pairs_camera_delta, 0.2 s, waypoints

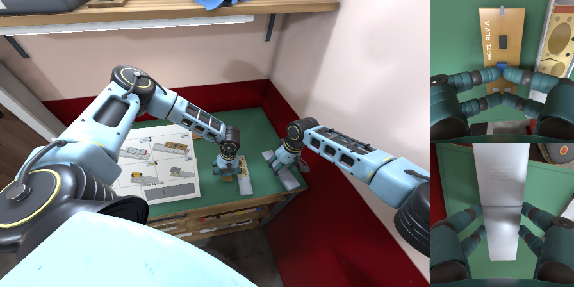R 266 99 650, 0 64 77, -93 28 -22, 42, tips 18 -29 130, 19 29 131, -19 29 131, -19 -29 131. L 49 126 688, 0 63 77, 100 -5 4, 2, tips 19 9 109, 19 -10 109, -19 -6 108, -19 6 108. Base. Head 31 50. Camera 627, 0 -63 -77

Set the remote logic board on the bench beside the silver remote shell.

R: position x=+0 y=+0 z=+0 grip=-15 thumb thumb_x=+0 thumb_y=+28 thumb_z=-9 index index_x=+0 index_y=-44 index_z=-23 middle middle_x=+0 middle_y=-45 middle_z=-24 ring ring_x=+0 ring_y=+44 ring_z=-23 | L: position x=-8 y=+12 z=+12 rotation rx=-0.1 ry=-0.2 rz=+0.2 grip=-2 thumb thumb_x=+0 thumb_y=-3 thumb_z=-2 index index_x=+0 index_y=+4 index_z=-3 middle middle_x=+0 middle_y=+3 middle_z=-2 ring ring_x=+0 ring_y=-3 ring_z=-2 | base forward=+0 left=+0 turn_left=+0.0
